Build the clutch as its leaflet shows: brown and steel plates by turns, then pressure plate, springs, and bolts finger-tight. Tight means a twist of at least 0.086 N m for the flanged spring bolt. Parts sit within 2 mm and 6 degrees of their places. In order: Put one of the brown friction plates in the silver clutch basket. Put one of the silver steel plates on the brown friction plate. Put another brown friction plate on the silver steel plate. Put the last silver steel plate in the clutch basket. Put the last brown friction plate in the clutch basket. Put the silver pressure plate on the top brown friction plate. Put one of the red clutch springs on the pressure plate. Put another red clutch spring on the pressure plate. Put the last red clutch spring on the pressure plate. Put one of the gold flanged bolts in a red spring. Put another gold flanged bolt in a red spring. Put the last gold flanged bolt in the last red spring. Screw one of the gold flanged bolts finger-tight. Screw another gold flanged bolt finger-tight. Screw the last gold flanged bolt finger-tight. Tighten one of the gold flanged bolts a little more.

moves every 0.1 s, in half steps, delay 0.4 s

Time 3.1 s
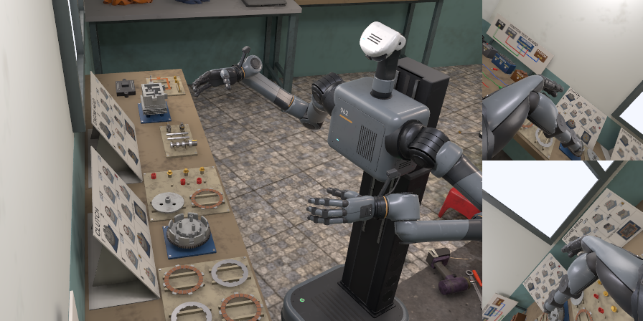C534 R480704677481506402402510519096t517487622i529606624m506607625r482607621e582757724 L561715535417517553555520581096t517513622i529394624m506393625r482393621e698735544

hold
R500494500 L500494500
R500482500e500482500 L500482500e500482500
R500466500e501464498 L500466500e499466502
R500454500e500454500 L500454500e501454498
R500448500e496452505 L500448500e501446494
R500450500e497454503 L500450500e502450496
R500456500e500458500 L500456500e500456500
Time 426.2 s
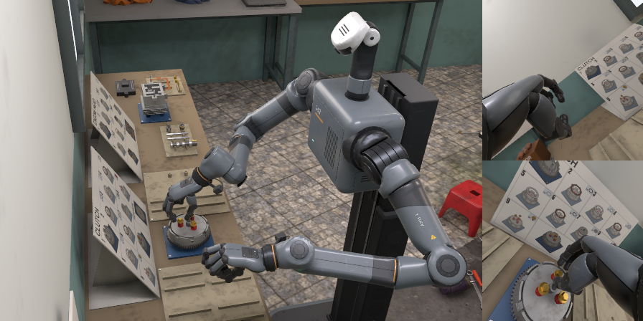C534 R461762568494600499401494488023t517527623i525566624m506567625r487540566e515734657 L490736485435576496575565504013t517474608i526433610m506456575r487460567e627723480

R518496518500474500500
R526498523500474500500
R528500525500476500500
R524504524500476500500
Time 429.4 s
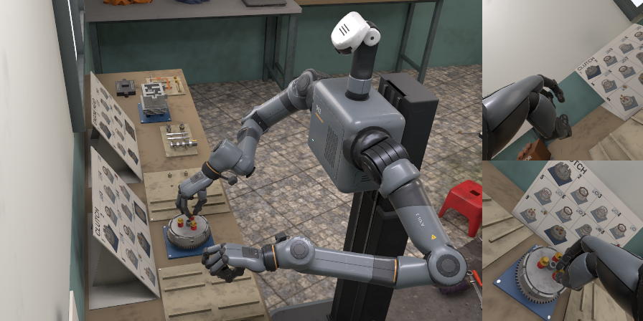C534 R469763575495600498403494475005t516535623i524555624m506558625r487540564e522734670 L490736485435576496575565504013t517474608i526433610m506456575r487460567e627723480

R498506502500560498500t503514496i500495498m500491496r500500499
R498506502502538498500t504515495i500494498
hold
Rt505517494i499493497m500490495r500500499
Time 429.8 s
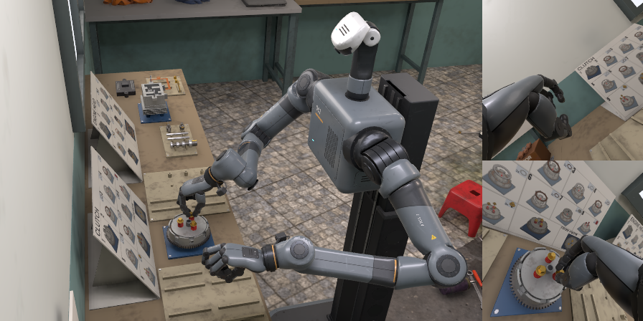C534 R469763575495600500402495517005t516535623i524554624m506558625r487541562e522740655 L490736485435576496575565504013t517474608i526433610m506456575r487460567e627723480

hold
R500500502500500500500t505519493i499492497m500489495
hold
Rt506521492i499491496m500487494r500501499
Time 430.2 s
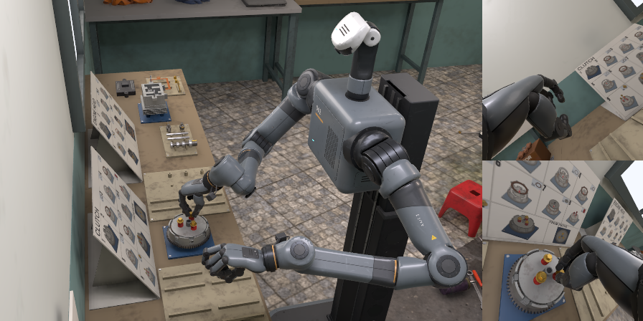C534 R469763575495600503410494544004t515535623i524554624m506558625r487541561e522742645 L490737485435576496575565504013t517474608i526433610m506456575r487460567e627723480

hold
Rt506523491i499490496m500486493r500501498
R500500500
Rt507525490i499489495
Rm500485492
Rr500500499
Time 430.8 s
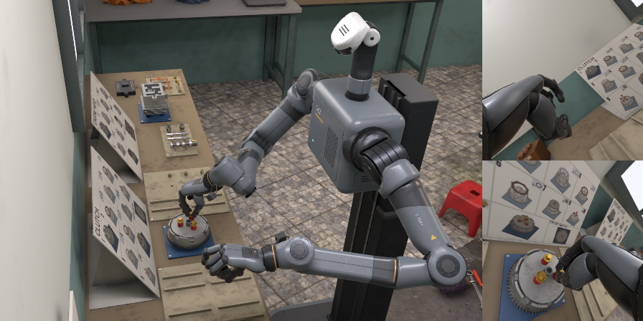C534 R469763575495600503410494543004t515536623i524554624m506558625r487542559e522742645 L490737485435576496575565504013t517474608i526433610m506456575r487460567e627723480

Rt503512496i500495498m500493497
R498502502t500499500i500500501m500500501r500500501
R498504502i500501500m500501500r500500501
Rt500499500i500502500m500502500
Rt500499500i500503500m500503500
Rt500497500i500505500m500504500
Rt501492500i501512500m500507500r500499503
Rt502491500r500498506
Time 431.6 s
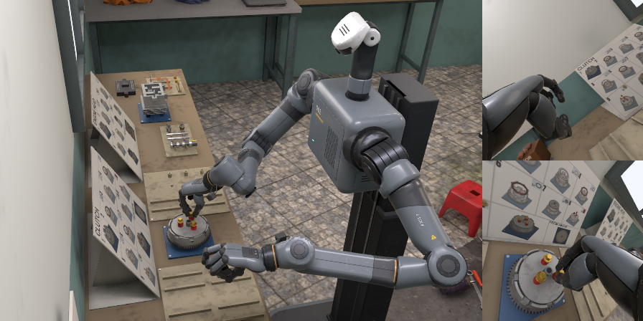C534 R469763575495600503410494543006t515534623i524554625m506558625r487542558e522742645 L490736485435576496575566504013t517474608i526433610m506456575r487460567e627723480

Rt502492500i501507500r500498506
Rt501499500i500501500r500499505
Rt500502500
R500498500t500503500
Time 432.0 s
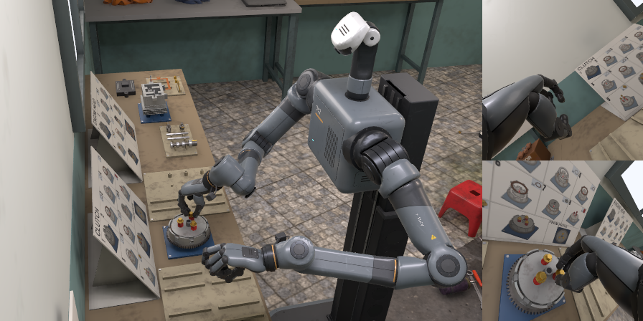C534 R469763575495600503410494544012t515532623i524558624m506562625r487542558e522742645 L490737485435576496575565504013t517474608i526433610m506456575r487460567e627723480

R500496500r500500501
R500494500
R500492500
R500490500
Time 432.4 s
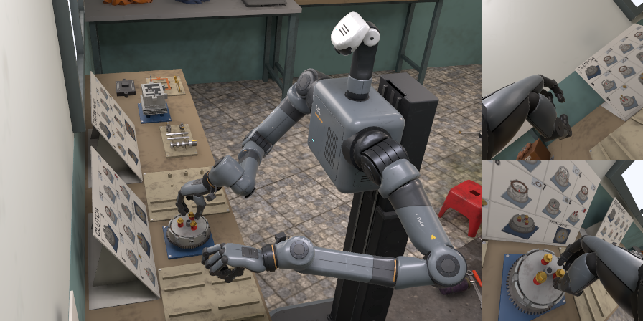C534 R469764575495600503410494544025t517525623i525566624m506567625r487540566e523742645 L490737485435576496575565504013t517474608i526433610m506456575r487460567e627723480

hold
hold
R500498500500498500500
R502490498500486500500
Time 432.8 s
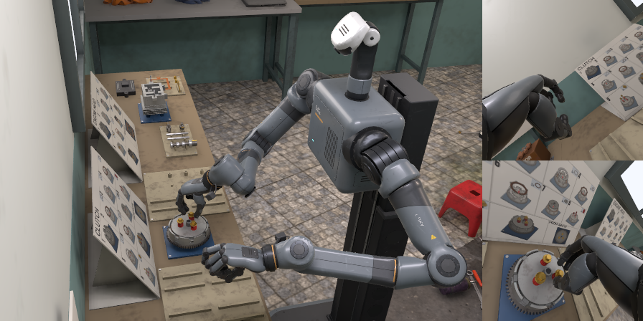C534 R469763575495600503410494544023t517527623i525566624m506567625r487540567e522742645 L490737485435576496576565504013t517474608i526433610m506456575r487460567e627723480

R502482496500468500500
R505488490500444500500
R508494481498426500500e492480568
R513498473498418500500e490474567
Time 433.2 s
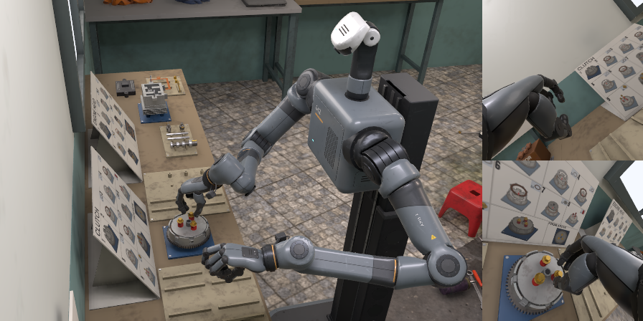C534 R469762575495600503410494543023t517527623i525566624m506567625r487540567e522742645 L490737485435576496576565504013t517474608i526433610m506456575r487460567e627723480

R513502469500414500500e490470561
R511504469498414500500e491468555
R508504475498418500500e489464551
R505504486498426500500
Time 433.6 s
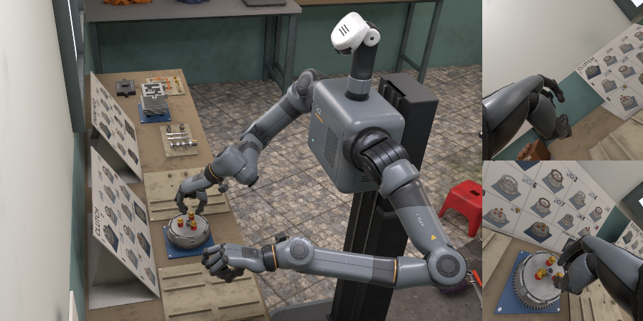C534 R470759572495600501400495505023t517527623i525566624m506567625r487540567e520739655 L490737485435576496575565504013t517474608i526433610m506456575r487460567e627723480

R502506496498438500500
R500502500498464500500
R498500500498488500500
R500500500498498500500
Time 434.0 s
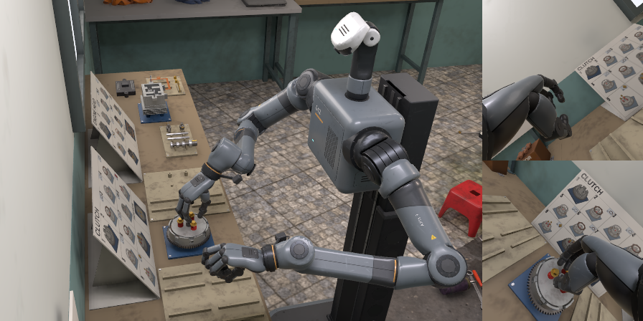C534 R472760566496600498417495445023t517527623i525566624m506567625r487540567e518732667 L490737485435576496575565504013t517474608i526433610m506456575r487460567e627723480

hold
R500502500i500501500m500499499
R498506500500506500500t500504499i500499500m500497499
R498512498500512500500t500502500m500499500
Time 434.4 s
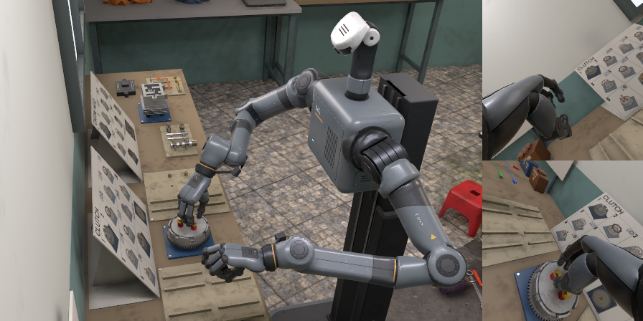C534 R472761565497600497437495423023t517527623i525566624m506567625r487540567e516727671 L490737485435576496576565504013t517474608i526433610m506456575r487460567e627723480

R500514498500514500500t500503500m500499500
R500510500500512500500t501509498i500496499m500496499r500500498
R500506500500508500500t500502500i500496500m500496500r500500501
Rt500502501m500496501r500500501
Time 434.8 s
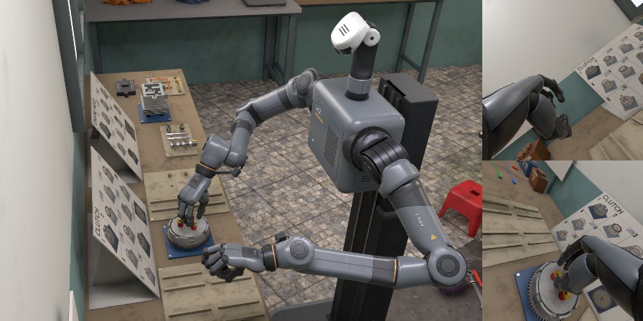C534 R472761565497600496436495424022t517527623i525566624m506565624r487540567e517728671 L490736485435576496575565504013t517474608i526433610m506456575r487460567e627723480

Ri500497501m500497501r500500501
Rt500502500i500496500m500495500
Rt500498500i500495500m500499500
Ri499495500
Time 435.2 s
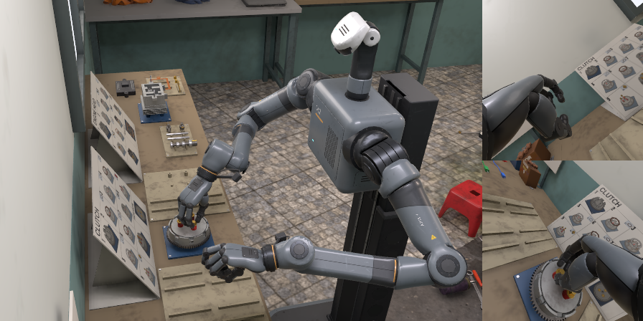C534 R472763565496600496430495429013t517533622i525563624m506563624r487540566e518730670 L490737485435576496575565504013t517474608i526433610m506456575r487460567e627723480

Ri500495500
Ri499494500
Rt500507498i500496498m500496498r500500499
Rt500508498r500500498
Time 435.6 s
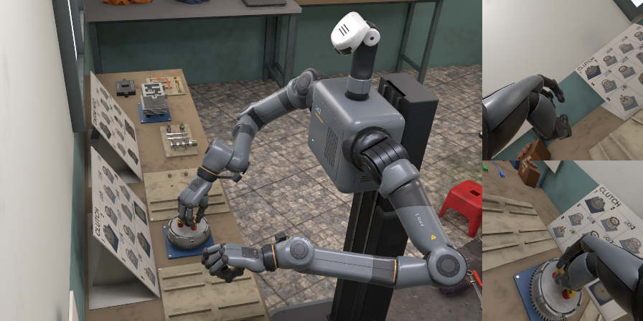C534 R472763565496600496429495430010t517533623i525558625m506559625r487540567e518730670 L490737485435576496576565504013t517474608i526433610m506456575r487460567e627723480

Rt501509498i500496498m500495498r500500497
R502502502500504500500m500495498
R500502502500524500500m500494498r500501498
R500504500500546498500t501507498i500495498r500501498
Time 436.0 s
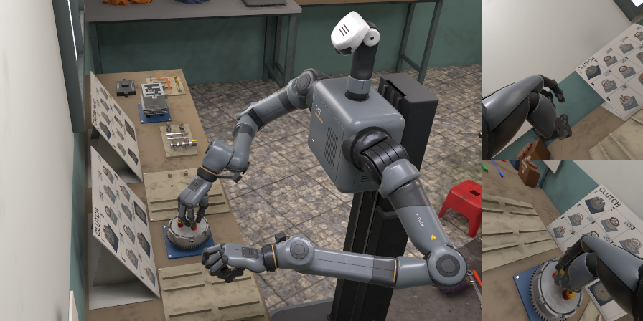C534 R472763565496600496429494430008t517532623i524555626m506559625r487540567e518730670 L490737485435576496575565504013t517474608i526433610m506456575r487460567e627723480

R498504500502556498500m500493497
R498504500502558500500
R498504500502558500500t502509497m500492497r500500499e505524448
R498504500500558498500t503511497i500495498
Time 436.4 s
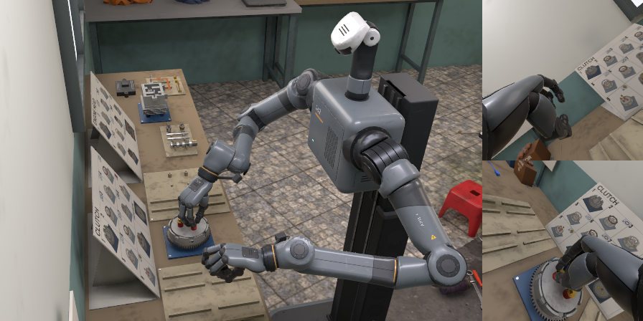C534 R472763565496600496424494435005t517536623i524554625m506559625r487541564e519732668 L490737485435576496575565504013t517474608i526433610m506456575r487460567e627723480

R498504502500558498500
R498504502502554500500t503513496i500494498r500500499
R500506502502534500500t502514496m500491497
Rt501514495i500494498m500490496r500500499
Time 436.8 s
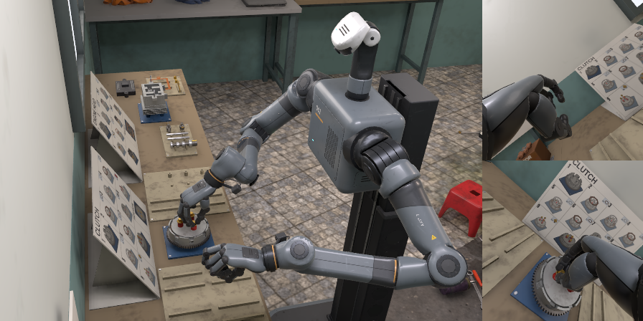C534 R472763564495600498404495472005t515535623i524553624m506559624r487541562e521738658 L490737485435576496575565504013t517474608i526433610m506456575r487460567e627723480

R502506504500504498500
Rt501515494i499493497m500488495r500500499
Rt501516494i499492497
R500500500500500500500t501517494m500487495r500501499
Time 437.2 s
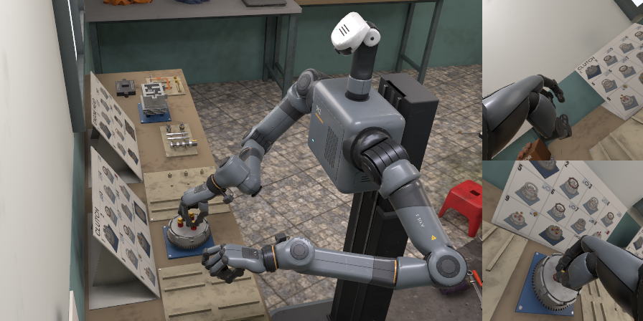C534 R472763564494600500400494506003t518536623i524552624m506559625r487541561e522742647 L490737484435576496576565504013t517474608i526433610m506456575r487460567e627723480

Rt501518493i499492496m500487494r500501499
Rt502520492i499491496m500486494r500501499
hold
R500500500500500500500t502522491i499490496m500485493r500500499
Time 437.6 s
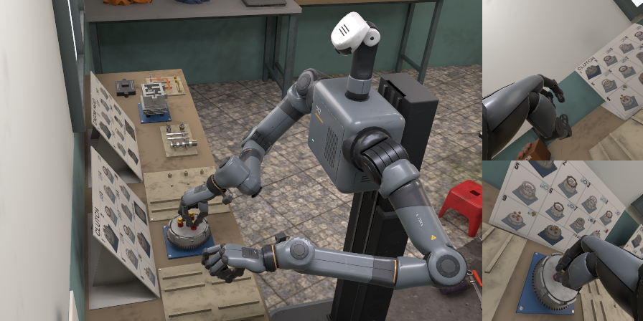C534 R472763564494600500401494509002t518537623i524552624m506559625r487541560e522742646 L490737485435576496575565504013t517474608i526433610m506456575r487460567e627723480

hold
Rt502524490i499489495m500484493r500500499
hold
Rr500500499
R500502502t501512496i500495498m500492497
R502504504t500499500i500501500m500500499r500500501
R501506506500500496500t500499500m500501500r500500501
Rt500498500i500502500m500502500
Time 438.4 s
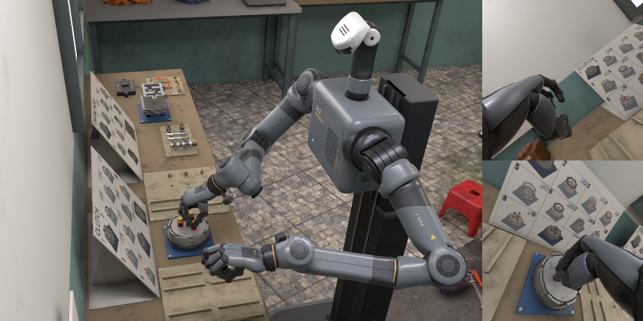C534 R471763564493600501401493509001t518537623i524551624m506558625r487542557e522742646 L490736485435576496575565504013t517474608i526433610m506456575r487460567e627723480

R500504504500502498500t500498500i500502500m500502500
Rt500496500i500503500m500504500
Rt499490500i501514500m500508500r500499503
R500502502t498489500i501516500r500499505
Ri501513500m500503500r500498506
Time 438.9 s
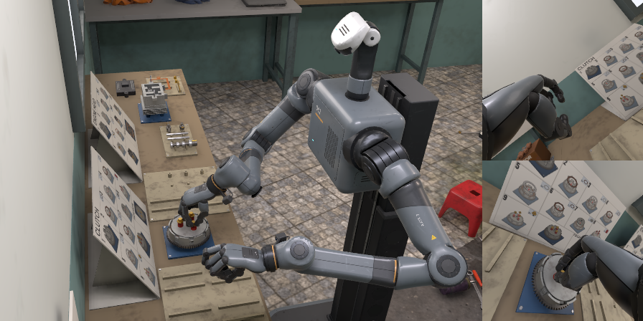C534 R472763564495600501401495508005t518535623i524553624m506560625r487542558e522742646 L490737485435576496575565504013t517474608i526433610m506456575r487460567e627723480

Rt499500500i500503500m500502500r500499505
Ri500498500
Rr500500502
R500496502i500498501
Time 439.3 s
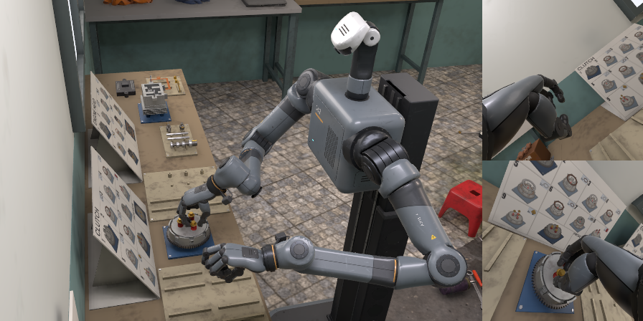C534 R472764564495600501401495509022t517527623i525564624m506565624r487541561e522742646 L490737485435576496575565504013t517474608i526433610m506456575r487460567e627723480

R500494502
R500492500
R500490498
hold
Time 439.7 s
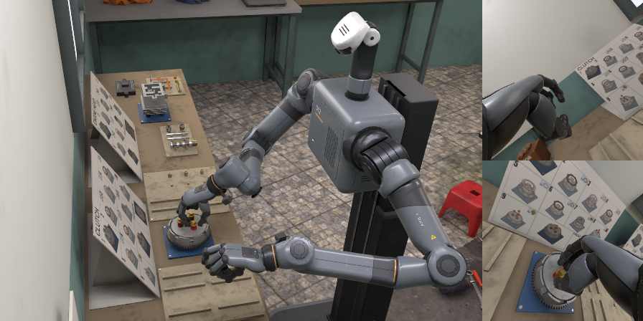C534 R472764564495600501401495509023t516527623i525567624m506565624r487540566e522742646 L490736485435576496575565504013t517474608i526433610m506456575r487460567e627723480

R500498500m500499500
hold
hold
R500490502500472500500
